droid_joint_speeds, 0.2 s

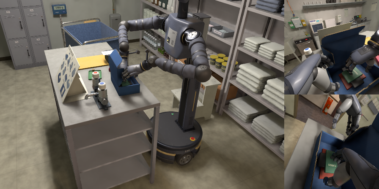R joints 80 30 -96 104 70 -46 13, 485 17 903, 0 -2 -100, 41 91 -2, 63, tips 15 8 124, 21 87 125, 4 86 125, -12 86 122, -26 85 110. L joints 59 67 -70 127 49 -41 69, 494 147 987, 8 -49 -87, -98 14 -16, 60, tips 15 -8 124, 22 -82 125, 4 -86 125, -13 -86 122, -27 -88 109. Torso joints 708. Base. Camera 942 1464 1748, -32 -77 -55, -93 37 2

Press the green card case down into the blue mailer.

[-0.01, 0.02, 0.00, -0.03, 0.05, 0.03, -0.07, 0.36, 0.000, 0.000, 0.000, 0.000, 0.000, 0.000, 0.000, 0.000, 0.000, 0.000, 0.000, 0.000, 0.000, 0.000, 0.000, 0.11, 0.40, -0.23, -0.35, 1.61, 0.75, -1.62, 0.37, 0.000, 0.000, 0.000, 0.002, -0.006, 0.000, 0.000, 0.000, 0.000, 0.000, 0.000, 0.000, 0.000, 0.000, 0.000, 0.000, 0.000, 0.000, 0.00]
